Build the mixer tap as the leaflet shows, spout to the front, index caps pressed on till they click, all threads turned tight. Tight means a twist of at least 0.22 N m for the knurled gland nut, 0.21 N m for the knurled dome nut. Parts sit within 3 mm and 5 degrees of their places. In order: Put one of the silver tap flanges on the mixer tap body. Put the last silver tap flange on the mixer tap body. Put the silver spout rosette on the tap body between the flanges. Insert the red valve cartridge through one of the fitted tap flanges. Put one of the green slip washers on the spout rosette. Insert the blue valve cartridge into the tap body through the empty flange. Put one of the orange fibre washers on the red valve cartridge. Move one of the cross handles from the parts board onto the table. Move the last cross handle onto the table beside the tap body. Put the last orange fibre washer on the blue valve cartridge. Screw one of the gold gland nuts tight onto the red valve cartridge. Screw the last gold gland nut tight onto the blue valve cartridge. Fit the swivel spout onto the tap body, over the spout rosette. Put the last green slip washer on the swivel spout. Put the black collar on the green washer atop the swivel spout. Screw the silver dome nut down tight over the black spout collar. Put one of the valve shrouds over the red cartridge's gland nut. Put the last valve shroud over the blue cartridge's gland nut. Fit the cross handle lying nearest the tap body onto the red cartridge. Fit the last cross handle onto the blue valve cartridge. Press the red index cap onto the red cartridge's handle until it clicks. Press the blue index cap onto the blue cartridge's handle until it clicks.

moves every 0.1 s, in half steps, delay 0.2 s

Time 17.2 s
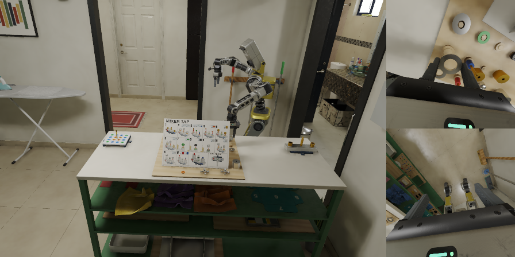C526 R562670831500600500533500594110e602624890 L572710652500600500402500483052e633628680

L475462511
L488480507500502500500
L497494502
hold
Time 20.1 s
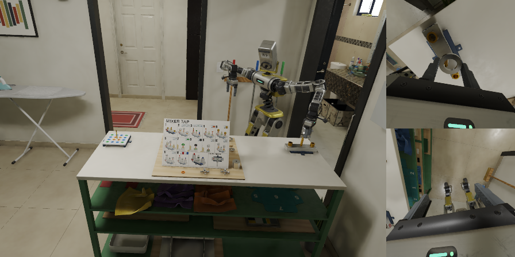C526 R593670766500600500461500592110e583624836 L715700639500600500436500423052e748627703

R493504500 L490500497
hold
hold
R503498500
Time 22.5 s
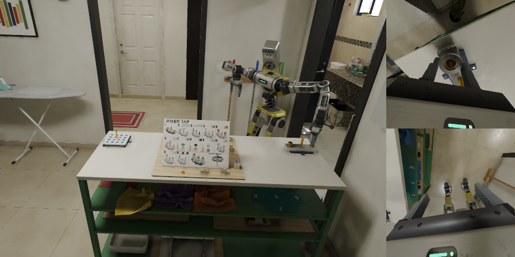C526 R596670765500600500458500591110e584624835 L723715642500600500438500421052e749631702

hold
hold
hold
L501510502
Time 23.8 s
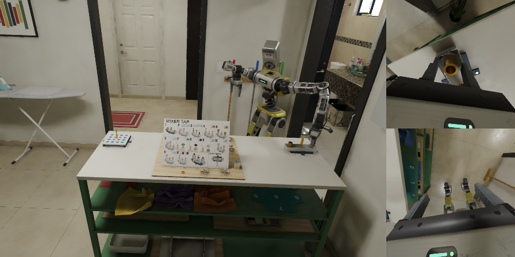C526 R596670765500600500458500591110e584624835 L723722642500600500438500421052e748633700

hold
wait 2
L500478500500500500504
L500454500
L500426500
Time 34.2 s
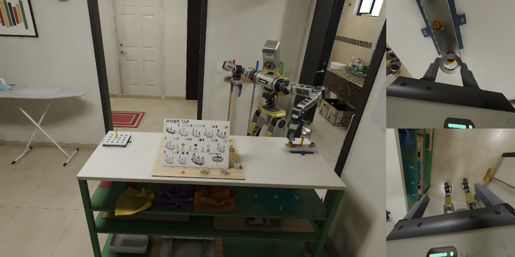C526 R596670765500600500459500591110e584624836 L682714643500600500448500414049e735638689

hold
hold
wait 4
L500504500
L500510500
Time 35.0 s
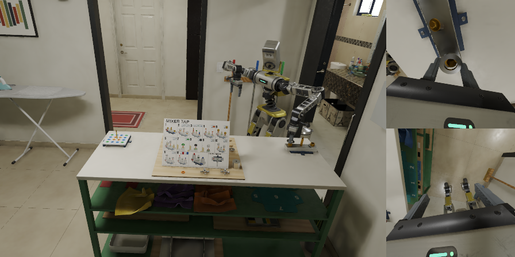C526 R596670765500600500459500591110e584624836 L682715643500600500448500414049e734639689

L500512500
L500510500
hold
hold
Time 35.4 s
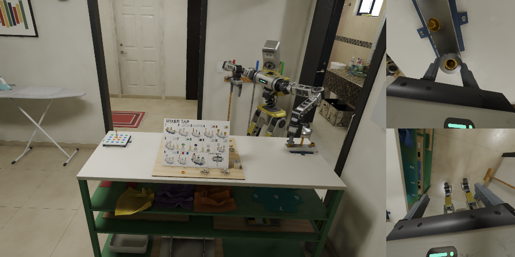C526 R596670765500600500459500591110e584624836 L682716643500600500448500414049e734639688

hold
L500500500
L501492502
L500490500
L500492500
hold
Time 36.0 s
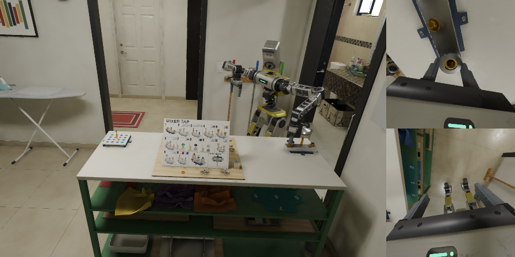C526 R596670765500600500459500591110e584624836 L683716643500600500448500414049e734639689

hold
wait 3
L500506500
L502510499
L502512499
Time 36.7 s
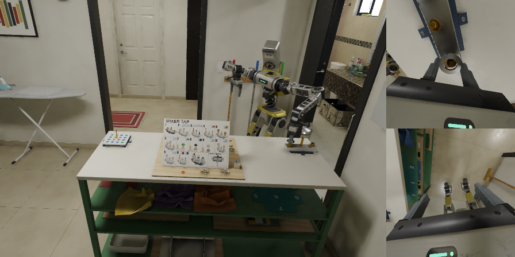C526 R596670765500600500459500591110e584624836 L683715643500600500448500414049e734639689

L500510500
hold
hold
hold
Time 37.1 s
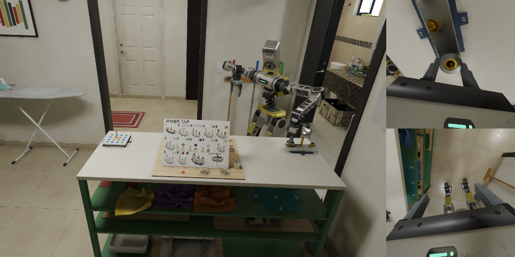C526 R596670765500600500459500591110e584624836 L683717643500600500448500414049e734639688

L500510500
L500522500
L500526500
L500520500
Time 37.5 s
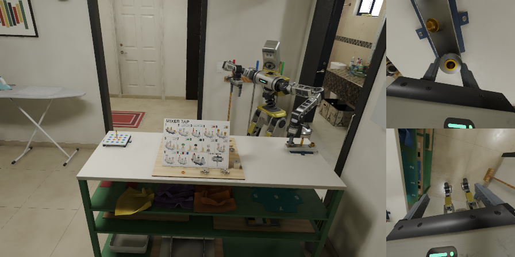C526 R596670765500600500459500591110e584624836 L683721643500600500448500414049e733640688

L500510500
hold
hold
L501500502500500500510
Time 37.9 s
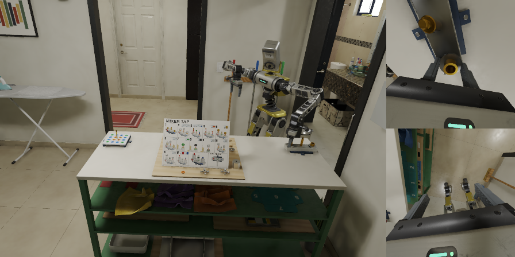C526 R596670765500600500459500591110e584624836 L683723643500600500448500414049e733641688

L501500502500500500509
hold
hold
hold
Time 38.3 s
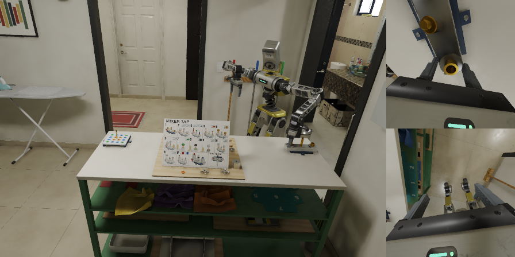C526 R596670765500600500459500591110e584624836 L683723643500600500448500414058e733641688

hold
L500478500
L499450498
L499420498
L500406497500504500500
L504434482500528500500
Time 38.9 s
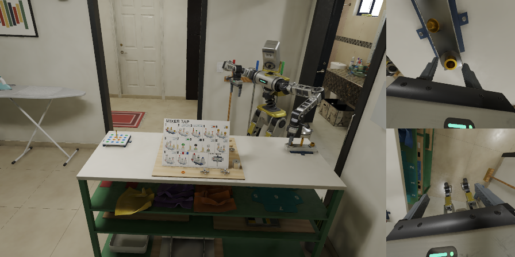C526 R596670765500600500459500591110e584624836 L683713643500600500448500414058e735638689

L508478467502556499500
L508518457502570499500
L510540456500568500500
L508540464500554500500
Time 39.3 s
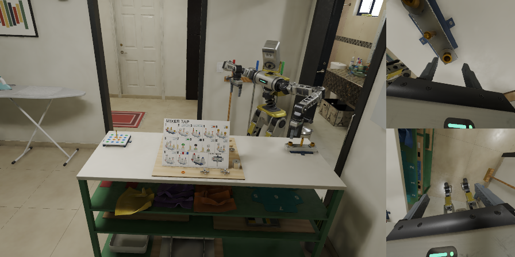C526 R596670765500600500459500591110e584624836 L684705636500600500422500437058e733640688

L505526476499538498500
L502512489497520500500
hold
hold
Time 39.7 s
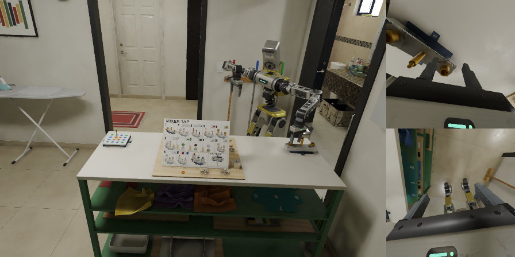C526 R596670765500600500459500591110e584624836 L685712631500600500407500463058e730644686

hold
B501500499
B508500492
B520500479
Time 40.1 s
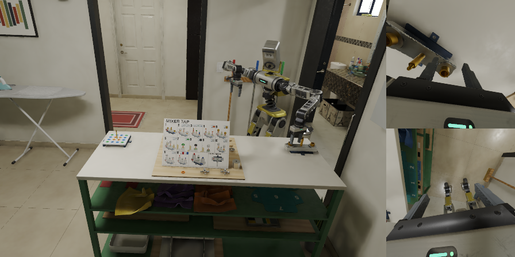C526 R596670765500600500459500591110e584624836 L684711631500600500407500463058e730643686

L494502499 B535499465
R493504500 B547498454
B555497446
L496500501 B559497441
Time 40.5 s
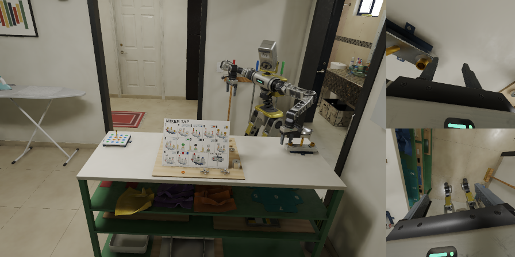C526 R580670769500600500468500595110e575624841 L655712627500600500404500472058e705643677

B559497440
B555497444
L503498500500502500500 B548497452
B537498463
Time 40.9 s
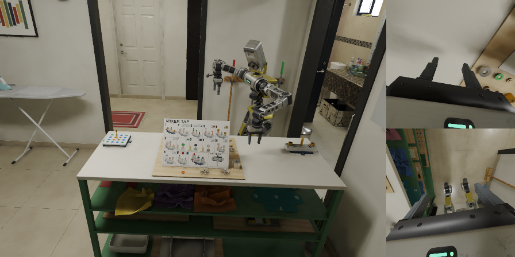C526 R547670782500600500487500599110e558624852 L593712627500600500400500491058e657644668

B523499476
B509500490
R506496498 L508498497501498502500
L506500498
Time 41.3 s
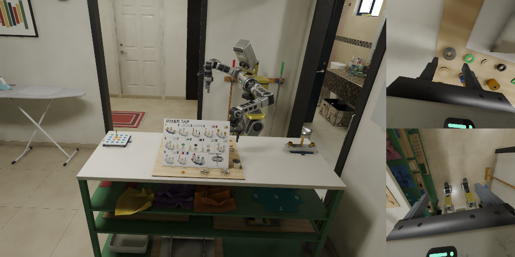C526 R538670787500600500493500600110e551624858 L574712630500600500400500498058e635644666

hold
R497502500
hold
hold
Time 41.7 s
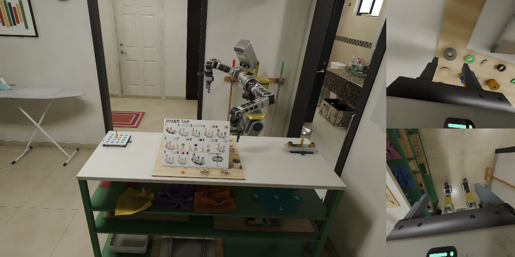C526 R538670787500600500493500600110e552624857 L575712630500600500400500497058e636644666

hold
L501518502500500500497
L503538500
L503558500
L503566500
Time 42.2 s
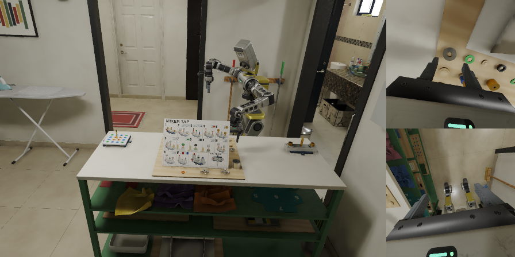C526 R538670787500600500493500600110e551624857 L575716630500600500400500497055e636644666

L503556500
L500538500
L500520500
hold
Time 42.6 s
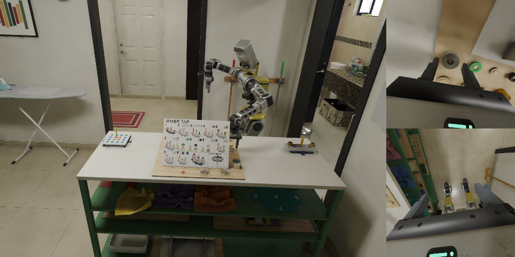C526 R538670787500600500493500600110e551624857 L576727630500600500400500497055e633648666

hold
hold
L499500498500500500482
hold
L500500500
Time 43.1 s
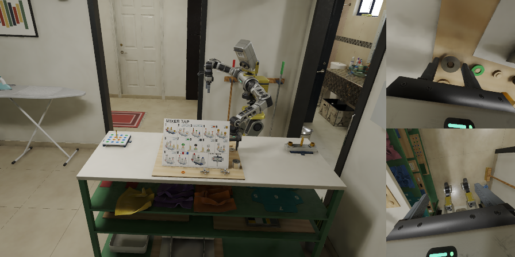C526 R538670787500600500493500600110e551624857 L576728630500600500400500497043e633648666

hold
hold
L500500500500500500492
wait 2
L500482500
L503464500
L512444503
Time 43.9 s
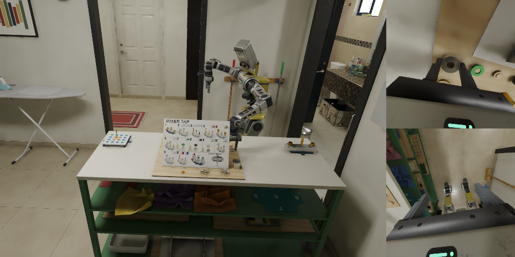C526 R538670787500600500493500600110e551624857 L576728630500600500400500497043e633647666

L528432507
L547426510500498500500
L562430514
L566440516
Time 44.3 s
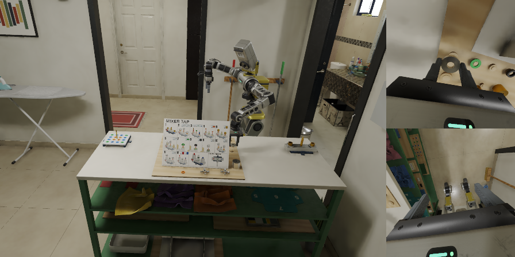C526 R538670787500600500493500600110e551624857 L580715631500600500400500497043e641638667

L558452515502498499500
L544464510
L529476506
L514488502
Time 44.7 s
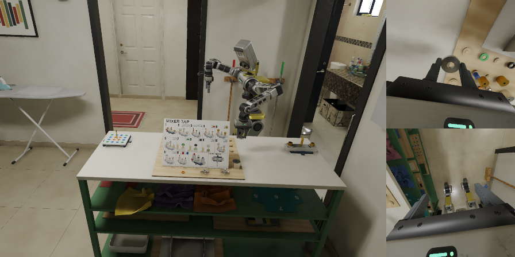C526 R538670787500600500493500600110e551624857 L594702634500600500400500496043e652626672

hold
L500500500
hold
B499500501
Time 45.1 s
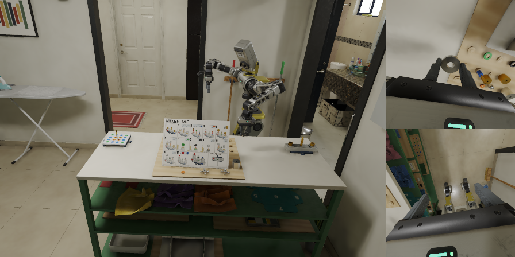C526 R538670787500600500493500600110e551624857 L596701635500600500400500496043e653625673

B492500508
B479500520
B465499533
L509498498 B454498545
R504498499 B446497553
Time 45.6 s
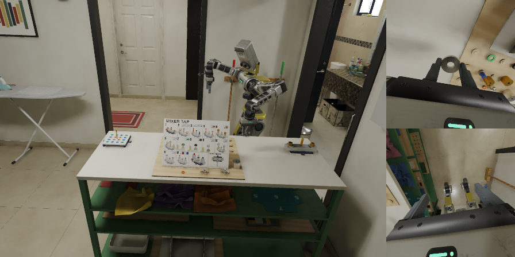C526 R544670783501600500489500599110e556624853 L608701634501600500400501492043e668625675

L503498500 B441497558
B440497558
B444497555
B452498548
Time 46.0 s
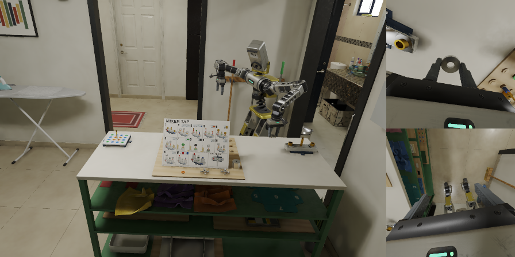C526 R576670770500600500470500596110e573624842 L667701635500600500404500473043e713625686

B463498537
B476499524
L494500499 B490500511
L492500499
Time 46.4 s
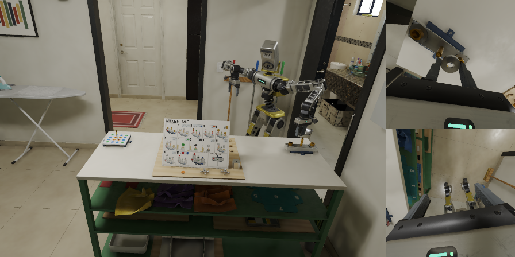C526 R596670766500600500460500592110e585624836 L701701642500600500407500463043e743625698

R494502499
hold
hold
hold
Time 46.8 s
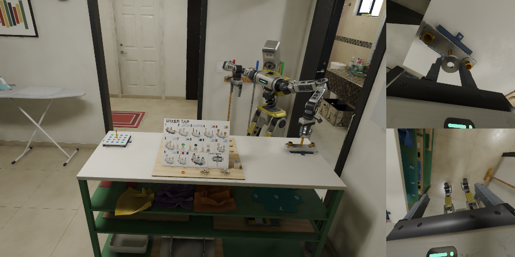C526 R596670765500600500459500591110e585624836 L702701642500600501408500462043e743625698

L500500500
hold
hold
hold
L500512500
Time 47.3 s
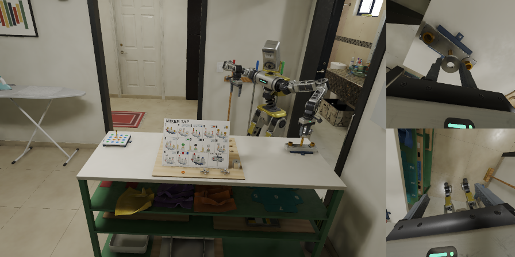C526 R597670765500600500459500591110e585624836 L703701642500600500408500462043e743625698

L501522502
L501526502
L500522500
L500514500
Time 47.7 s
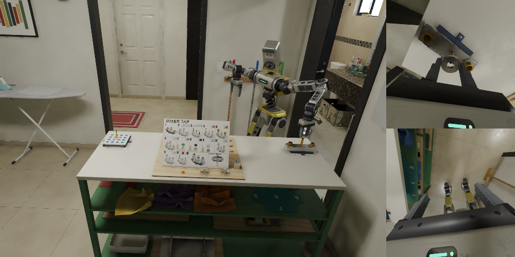C526 R597670765500600500459500591110e585624836 L703705642500600500408500462043e743626697

hold
hold
hold
hold
hold
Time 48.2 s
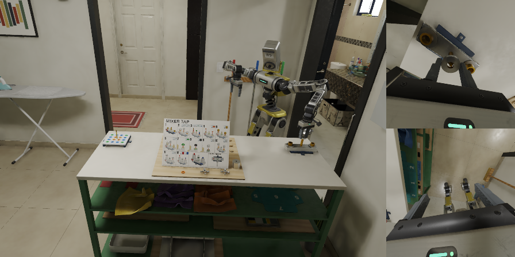C526 R597670765500600500459500591110e585624836 L703706642500600500408500462043e743626697

hold
L499504498
L499510498
L500512500
L500510500
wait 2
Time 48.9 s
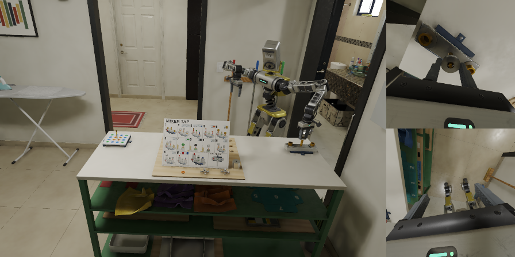C526 R597670765500600500459500591110e585624836 L703708642500600500408500462043e742627696

hold
L500516500
L500534500
L500546500
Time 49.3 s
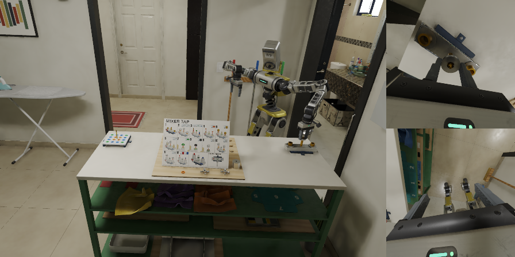C526 R597670765500600500459500591110e585624836 L703709642500600500408500462043e742628696

L500550500
L501544502
L501532502
L500516500
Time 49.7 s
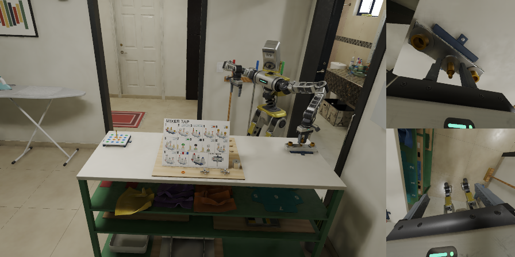C526 R597670765500600500459500591110e585624836 L703720642500600501408500462043e740631693

L500506500
hold
hold
L500500500500500500510
L500500500500500500509
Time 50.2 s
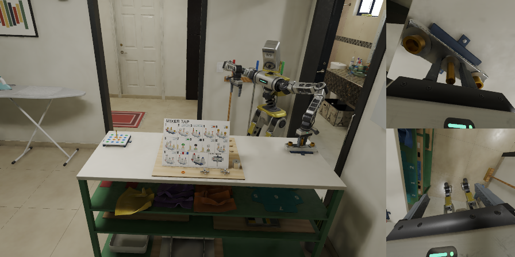C526 R597670765500600500459500591110e585624836 L703723642500600500408500462043e739632693

hold
hold
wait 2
L500480500
L500456500
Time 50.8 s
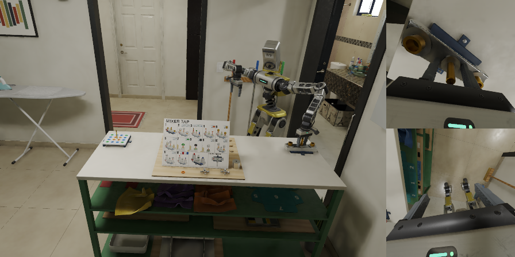C526 R597670765500600500459500591110e585624836 L703723642500600500408500462052e739632693

L500430500
L496414501500502500500
L472412506500510500500
L443424514500518500500
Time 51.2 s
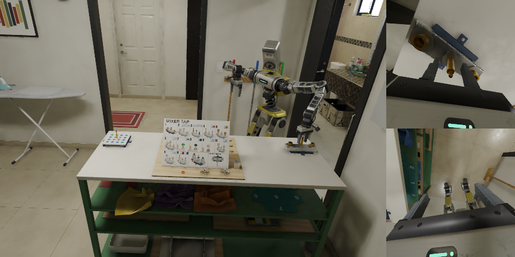C526 R597670765500600500459500591110e585624836 L702709642500600500407500462052e742627696

L417452521500528500500
L399480524500536500500
L399494524500536500500
L411496521500530500500
